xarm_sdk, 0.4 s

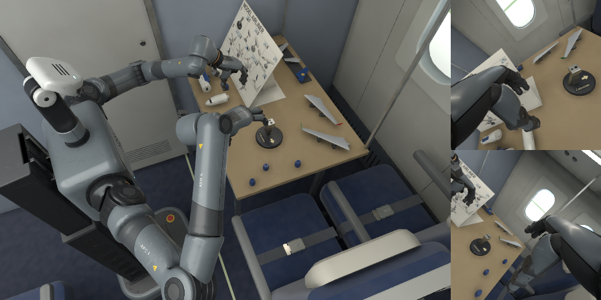R 474 -171 1215, 28 6 -96, 94 16 29, 96, tips 17 -13 122, 29 106 123, 6 107 125, -18 107 121. L 605 127 1080, -1 -2 -100, -100 1 1, 61, tips 17 -7 124, 27 -84 125, 6 -84 125, -13 -40 67. Base. Camera 211 -648 1939, 21 51 -84, 88 -47 -6
right.set_servo_cartesian([473.8, -171.2, 1215.2, 163.1, -0.7, 100.0])
right.set_gripper_position(850)
right.move_thumb(16.8, -12.7, 121.9)
right.move_index(29.1, 106.0, 123.5)
right.move_middle(5.6, 107.0, 124.6)
right.move_ring(-18.0, 106.8, 121.1)
left.set_servo_cartesian([604.8, 127.0, 1079.7, 179.3, -1.3, -90.5])
left.set_gripper_position(540)
left.move_thumb(17.0, -6.6, 124.0)
left.move_index(26.9, -83.7, 124.8)
left.move_middle(5.6, -84.4, 124.6)
left.move_ring(-13.1, -40.0, 67.3)
base.move(0.0, 0.0, 0.0)

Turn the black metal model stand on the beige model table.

right.set_servo_cartesian([474.2, -170.5, 1216.3, 162.2, -0.7, 100.5])
left.set_servo_cartesian([645.4, 40.0, 1052.0, 178.2, -4.9, -93.4])
left.set_gripper_position(315)
left.move_thumb(17.5, -18.9, 122.5)
left.move_index(26.1, -75.2, 124.3)
left.move_middle(5.6, -75.4, 123.7)
left.move_ring(-13.0, -40.0, 66.3)
base.move(0.0, 0.0, 0.1)
